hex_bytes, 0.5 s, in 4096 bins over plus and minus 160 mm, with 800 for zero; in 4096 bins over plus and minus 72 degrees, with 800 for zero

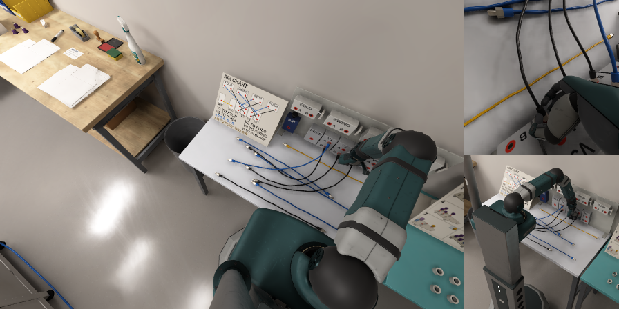R 623 941 407, 72 69 2, -65 67 35, 11, tips 17 29 107, 18 65 107, 6 44 75. Base. Camera 1846, 0 90 44, 100 0 0

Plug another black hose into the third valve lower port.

800800800800800800F7180A82D8018077A5808800800800800800800
